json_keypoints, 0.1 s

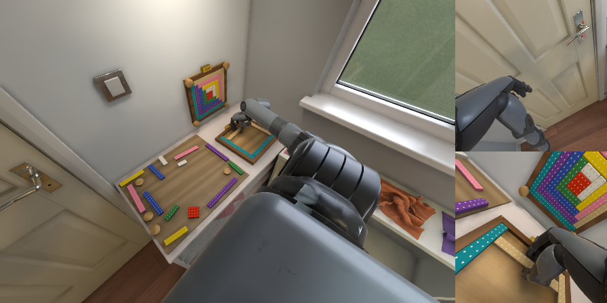R 501 -631 28, 0 -1 -100, 100 4 0, 25, tips 17 26 123, 25 67 124, 6 68 125, -13 41 60. L 495 471 289, 0 0 -100, -100 0 0, 96, tips 17 13 122, 29 -106 123, 6 -107 125, -18 -107 121. Base. Head -50 51. Camera 99 -59 693, 40 -49 -78, -77 -64 0
{"right": {"points": [500.9, -630.1, 148.2, 478.7, -632.3, 28.2, 523.7, -630.5, 28.3], "thumb": [16.8, 25.9, 123.4], "index": [25.4, 67.2, 124.4], "middle": [5.6, 67.5, 125.2], "ring": [-13.4, 41.3, 59.6]}, "left": {"points": [495.4, 471.5, 409.5, 437.3, 471.5, 289.5, 553.3, 471.5, 289.4], "thumb": [16.8, 12.6, 122.0], "index": [29.1, -106.0, 123.5], "middle": [5.6, -106.9, 124.6], "ring": [-18.0, -107.0, 121.0]}, "base": [0.0, 0.0, 0.000], "head": [-0.878, 0.888]}

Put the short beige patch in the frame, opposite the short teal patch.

{"right": {"points": [482.3, -629.7, 150.2, 479.2, -630.9, 28.1, 524.6, -630.1, 35.6], "thumb": [16.8, 26.4, 123.5], "index": [25.4, 68.4, 124.4], "middle": [5.6, 68.2, 124.2], "ring": [-13.5, 39.9, 64.2]}, "left": {"points": [495.0, 471.6, 409.6, 437.0, 471.6, 289.6, 553.0, 471.6, 289.5]}, "head": [-0.876, 0.888]}
